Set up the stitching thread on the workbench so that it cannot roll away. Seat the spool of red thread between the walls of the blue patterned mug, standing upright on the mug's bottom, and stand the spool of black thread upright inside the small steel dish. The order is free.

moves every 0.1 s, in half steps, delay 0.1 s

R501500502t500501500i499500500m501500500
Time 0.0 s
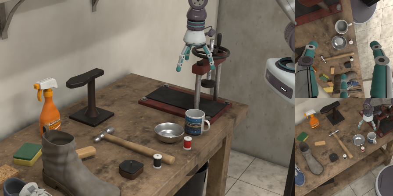C525 R544635622500600500522500402119t500431623i559534623m441534623e591545620

R496510491500502500500t500512500i490494500m510494500
R485526474500504500500
R474538459500506500500t500511500i491495500m509495500
R468544451500508500500t500507499i491495499m509495499
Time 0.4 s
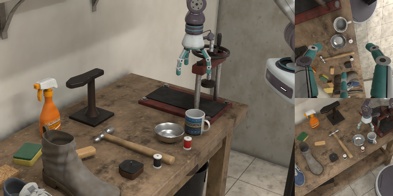C525 R542639618500600500520500402102t500442624i550529624m450529624e589547619

R469548448500508500500t500506500i491495500m509495500
R472548449500508500500t500505500i491495500m509495500
R472546449500508500500t500505500i490494500m510494500
R470546450500508503500t500506500i490494500m510494500
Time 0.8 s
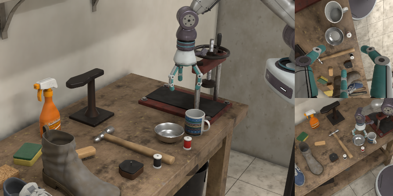C525 R535650606501600500514500401083t500449623i541524623m459524623e580555613

R470546450500508503500t500507500i490494500m510494500
R471548452500508503500t500508500i496498500m504498500
R471548452500508500500t500508500i496498500m504498500
R470546450500508500500t500508500
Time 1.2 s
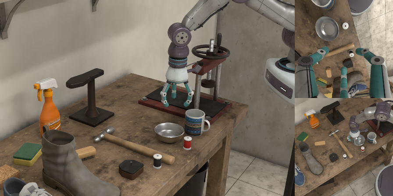C525 R529660595500600500508500400064t500458623i532518623m468518623e572565605

R470546450500508503500t500503500i494496499m506496499
R471548452500508503500t500513497i481489494m519489494
R474552455498508501500t500506499i493496498m507496498
R475554456498508501500t500516496i485492495m515492495
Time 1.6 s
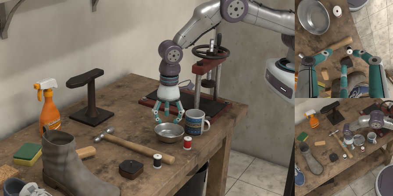C525 R522671583501600500502500400041t500468622i521512621m479512621e567578598

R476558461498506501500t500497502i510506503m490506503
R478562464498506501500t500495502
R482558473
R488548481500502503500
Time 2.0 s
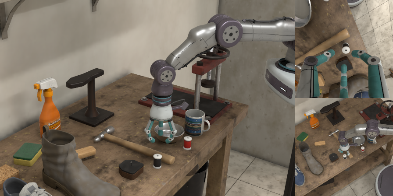C525 R517684574501600500497500400047t500468623i525515623m475515623e564596593

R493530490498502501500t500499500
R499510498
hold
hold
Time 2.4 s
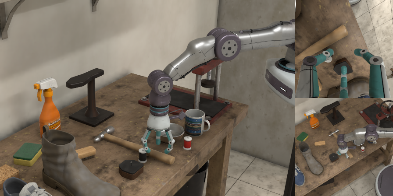C525 R516690572501600500496500400053t500467623i529517623m471517623e563606591

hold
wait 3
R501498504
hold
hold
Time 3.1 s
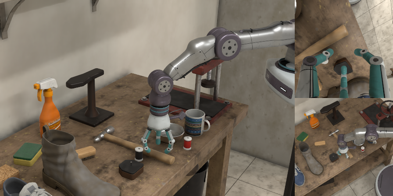C525 R516689572500600500496500400053t500467623i529517623m471517623e563606591

hold
R494498509498494504500
R485500516496486508500
R477500522497478512500
R471500524496474515500
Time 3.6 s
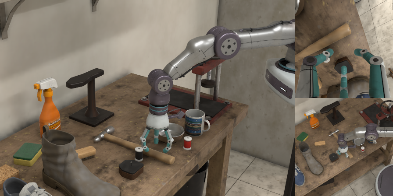C525 R514690574497600499501499400053t500467623i529517623m471517623e563605592

R468500527498474514500
R468500527499474516500
R471500524499474516500
R472500523501478514500
